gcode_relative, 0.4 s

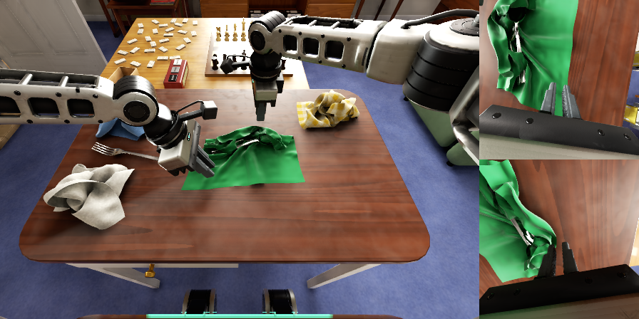R 556 -55 853, 3 0 -100, 100 5 3, 13. L 380 70 852, 0 -42 -91, -100 0 0, 13. Base. Head 0 54. Camera 113 0 1260, 58 0 -81, 0 -100 0

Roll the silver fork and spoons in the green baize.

T1 G91 G1 X-30.2 Y22.9 Z4.9 A0.2 B0.9 C11.0 S13.1
T2 G91 G1 X48.2 Y15.6 Z3.9
